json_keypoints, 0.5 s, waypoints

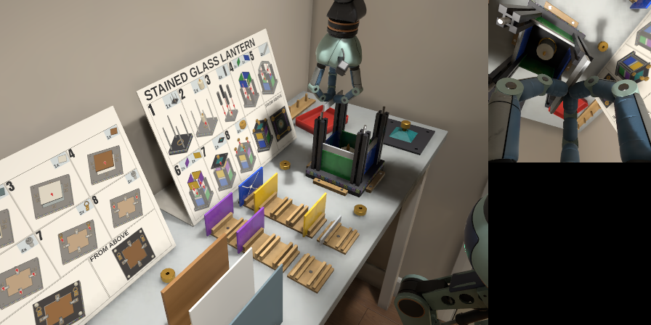R 377 -35 972, 5 0 -100, 99 -17 5, 2, tips 0 -11 132, 6 5 132, -6 5 132. Base. Camera 158 774 1396, 39 -71 -58, -89 -46 -3
{"arm": {"points": [371.7, -34.9, 1091.9, 366.5, -33.5, 971.5, 387.7, -37.1, 972.5], "thumb": [0.0, -11.1, 132.3], "index": [5.9, 4.8, 131.8], "middle": [-5.9, 4.7, 132.2]}, "base": [0.0, 0.0, 0.000]}

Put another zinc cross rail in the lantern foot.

{"arm": {"points": [377.8, -58.0, 1086.0, 373.9, -58.0, 965.6, 393.6, -61.3, 966.7], "thumb": [0.0, -4.7, 128.1], "index": [-0.7, -0.3, 126.8], "middle": [1.2, -0.5, 126.2]}, "base": [0.0, 0.1, 0.000]}
